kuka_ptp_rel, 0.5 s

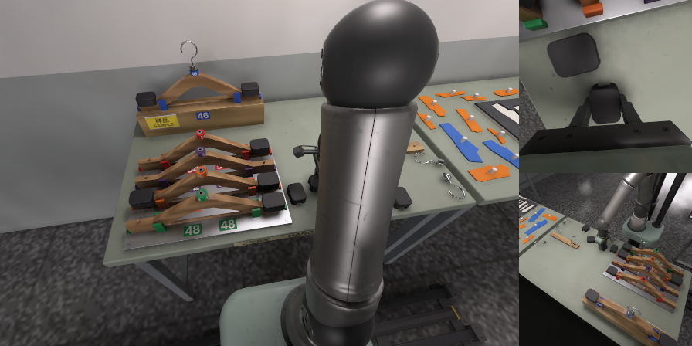R joints -5 20 -26 128 15 35 -117, 405 -124 19, 0 0 -100, 99 -10 0, 47. Torso joints 423. Base. Camera 7 138 627, 61 -10 -79, -16 -99 0

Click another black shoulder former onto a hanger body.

PTP_REL {A1 -9.29, A2 -8.22, A3 -0.65, A4 -2.98, A5 -7.74, A6 9.78, A7 14.71}
GRIP(37.4)
